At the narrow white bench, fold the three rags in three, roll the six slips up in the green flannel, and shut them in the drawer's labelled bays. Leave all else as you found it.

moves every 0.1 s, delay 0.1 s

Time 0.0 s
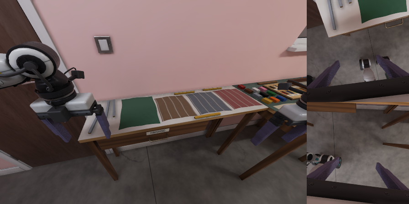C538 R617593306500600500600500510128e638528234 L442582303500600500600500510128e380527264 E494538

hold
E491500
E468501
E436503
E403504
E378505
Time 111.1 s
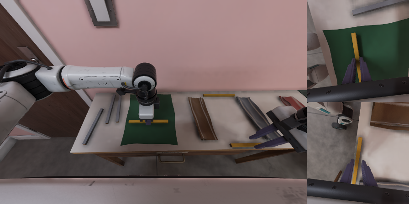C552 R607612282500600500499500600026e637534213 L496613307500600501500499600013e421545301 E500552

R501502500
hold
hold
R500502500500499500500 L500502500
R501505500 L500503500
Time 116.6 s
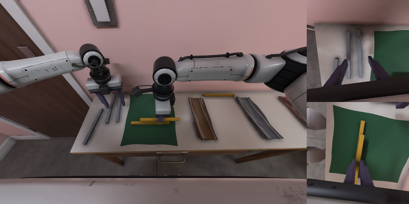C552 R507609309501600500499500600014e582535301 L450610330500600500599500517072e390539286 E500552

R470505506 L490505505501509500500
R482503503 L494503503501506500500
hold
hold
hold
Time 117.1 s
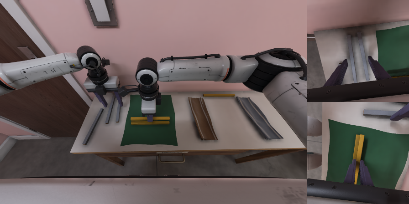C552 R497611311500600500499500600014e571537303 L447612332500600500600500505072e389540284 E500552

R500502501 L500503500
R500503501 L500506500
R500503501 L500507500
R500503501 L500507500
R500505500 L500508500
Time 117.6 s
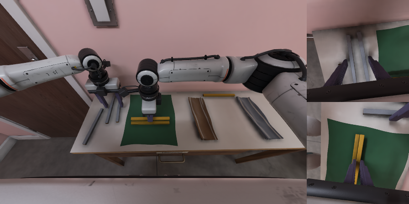C552 R497612311500600500499500600014e571538303 L447614332500600500600500506072e389541284 E500552

R500506500 L500508500
R500505500 L500505500
hold
R500500500
hold
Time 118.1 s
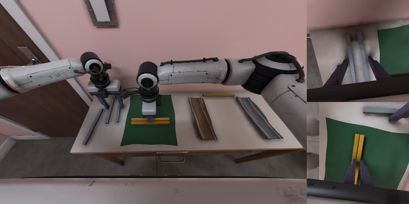C552 R497614311500600500499500600014e571539303 L447617332500600501600500506072e389542284 E500552

R500500500500501500511 L500500500500500500496
hold
hold
hold
L500500500500500500496
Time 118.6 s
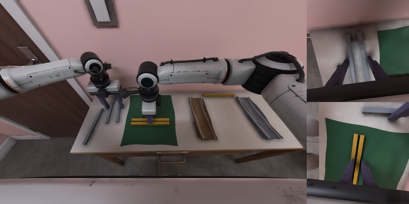C552 R497614311500600500500500600024e571539303 L447617332500600501600500506068e389542284 E500552

R500500500
L500500500500500500496
hold
L500500500500500500496
hold
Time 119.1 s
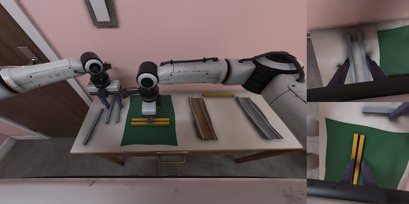C552 R497614311500600500500500600024e571539303 L447617332500600501600500506056e389542284 E500552

L500500500500500500496
hold
L500500500500500500496
hold
L500500500500500500496
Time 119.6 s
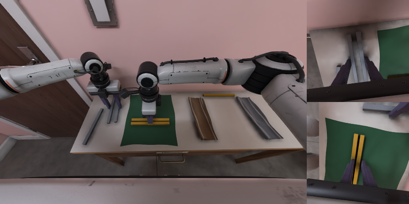C552 R497614311500600500500500600024e571539303 L447617332500600501600500506048e389542284 E500552

hold
L500500500500500500496
hold
L500500500500500500496
hold
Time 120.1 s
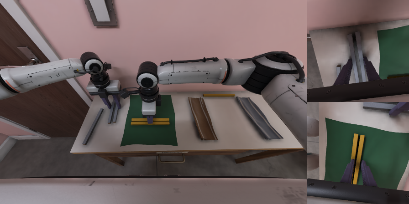C552 R497614311500600500500500600024e571539303 L447617332500600501600500506036e389542284 E500552

L500500500500500500496
hold
L500500500500500500496
hold
L500500500500500500496
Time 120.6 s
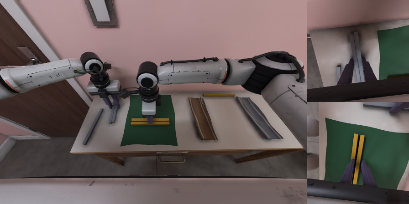C552 R497614311500600500500500600024e571539303 L447617332500600501600500506027e389542284 E500552

hold
L500500500500500500496
hold
hold
hold
L500500500500500500505
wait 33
R501494500 L500492499
R503487501 L501485498
R504484501 L501482497
R506486502 L502483496499499500500
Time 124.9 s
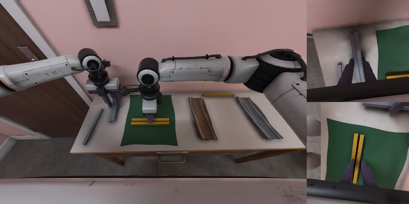C552 R497611312500600500500500600025e572538303 L448613331500600501600500506027e389541284 E500552

R520491507501500500500e519491498 L507489495499493500500e503493503
R534496511503500500500e532492493 L512495494500487500500e504495504
R542498514504500500500 L515498492500485500500
R542499515504500500500 L515498492500484500500
R542498515503500500500 L514498493500484500500
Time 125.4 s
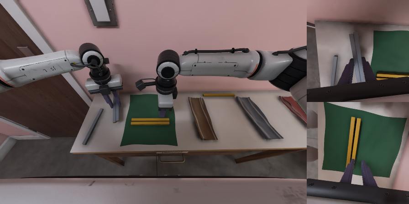C552 R513607317500600505500495600025e584534300 L453608328500600500597500525027e390538285 E500552

R542498515503500499500 L514498493500484500500
R541498515504500499500 L515498492500484500500
R541499514504500500500e533496480 L515498492500485500500
R542499515504500500500 L514498493500485500500
R542498515504500499500 L514498493500484500500
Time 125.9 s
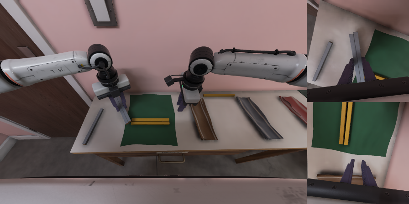C552 R538606326499599513499487599025e608533288 L462607323499600500583500555027e395538289 E500552

R541498515503500500500 L515498493500484499500
R542498515504500500500 L514498493500485499500
R542498515504501500500 L514498492500485500500
R541498515504500500500 L514498492499484500500
R542498515504500499500e518497477 L515498493500484500500
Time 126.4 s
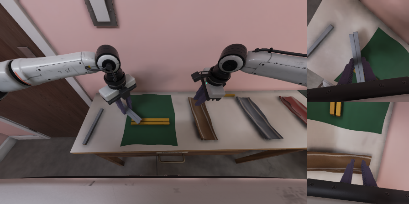C552 R559605333499598519500481598025e619533278 L469606319500600500566500576027e398539292 E500552

R542498515504500499500 L515499492500484500500
R541498515504500500500 L514498492500485500500
R540499514503501500500 L515498493500485500500
R533503514502501500500 L518501493500485500500
R525508514 L520505493500486500500
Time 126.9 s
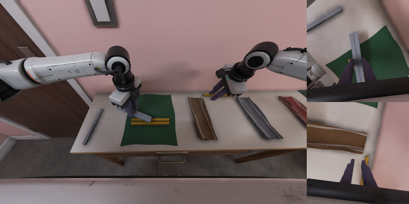C552 R583605342499597525500475597025e628534265 L478605315499600500538500593027e406539296 E500552

R521510514 L522507493500487499500
R520510514 L523507493500487499500
R520510514 L522507493500486500500
R521510514 L522507493500486500500
R521510514 L523506493500487500500e519502506
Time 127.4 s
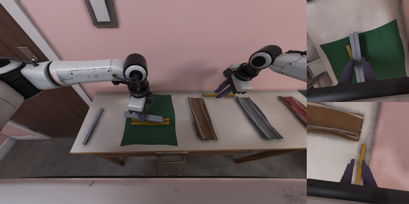C552 R593610349499597525500475597025e628536265 L489609311499600500515500599027e414542299 E500552

R519509513 L521506493500488499500e518501505
R512506508 L513503496500492499500
hold
L500500500500500500500
hold
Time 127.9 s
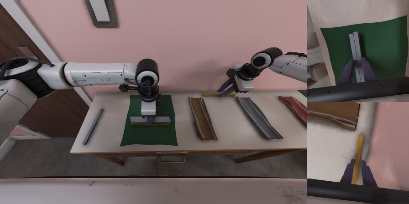C552 R600613354499597525500475597025e627537267 L497611309500600500500500600027e422542301 E500552

hold
hold
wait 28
R500502500 L500501500
R500505500 L500503500
R500506500 L500504501
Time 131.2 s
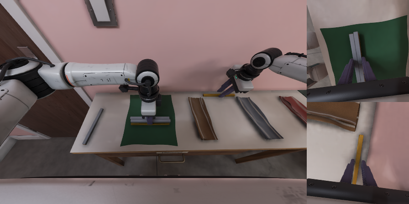C552 R600613354499597526500474597025e627537267 L496611309500600500500500600027e422542301 E500552

R500505500 L500504501
R501505500 L500504500
R501505500 L500504500
hold
R500502500
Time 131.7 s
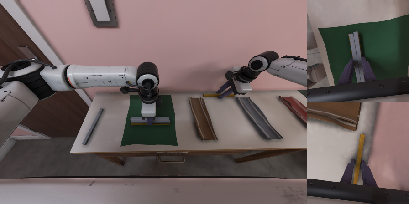C552 R600616354500597526500474597024e627538267 L496613309500600500500500600027e422544301 E500552

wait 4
R500502500500500500496 L500501500500500500511
hold
hold
hold
R500502501500500500496
Re500497500
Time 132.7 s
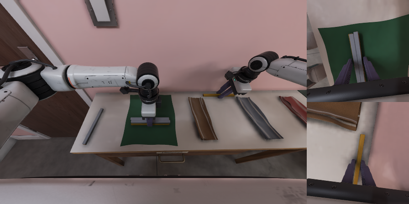C552 R600616354500597525500475597020e627538267 L496614309500600500500500600038e422544301 E500552

R500501500500500500496
hold
R500502500500500500496
hold
hold
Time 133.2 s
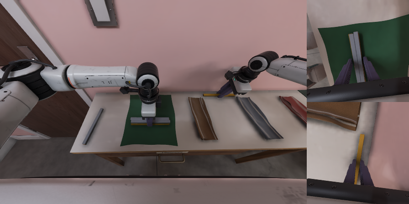C552 R600616354500597526500474597013e627537267 L496614309500600500500500600038e422544301 E500552

R500502500500500500505
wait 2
R500497499 L500495501
R499492498 L500490500
R498487498 L499487499
R498487497 L499488499
R499487497 L499488500
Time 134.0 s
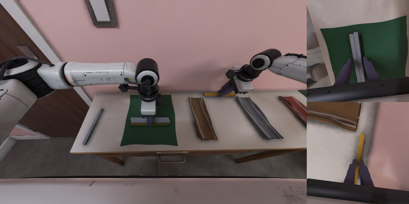C552 R600612353500597526500474597013e627536266 L496609309500600500500500600038e422541301 E500552

R496488497 L498489500500501500500
R485492492498499500500 L489493499500507500500
R473496488497500500500 L480497499500514500500
R467497486497500500500 L475499499500517500500
R467497485497500500500 L475500499500517500500
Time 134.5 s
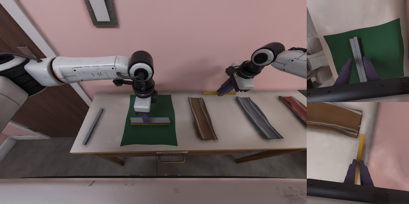C552 R591608348500597523500477597013e627535267 L490605309500600500514500599038e414539299 E500552

R468497485497500500500e496496508 L476500499500516500500
R467497485497500500500e493496510 L476499498500516501500
R467497485497499500500e492495510 L475499498499517501500
R467498485497499500500 L476499499499517500500
R468497485497500500500 L476499499500516500500
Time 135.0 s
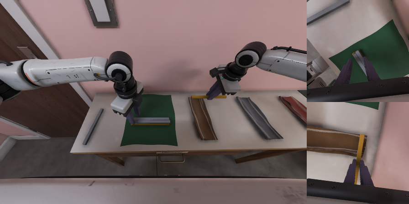C552 R573606340500598519499481598013e623533273 L476605308500600500545500589038e401539293 E500552

R467497486497500501500 L476500498500517500500
R467497486497500501500 L476500499500517500500
R468498485497500500500 L476499499500516501500
R468498484497500500500 L475499498500516501500
R467497485497500500500 L475499499500517500500
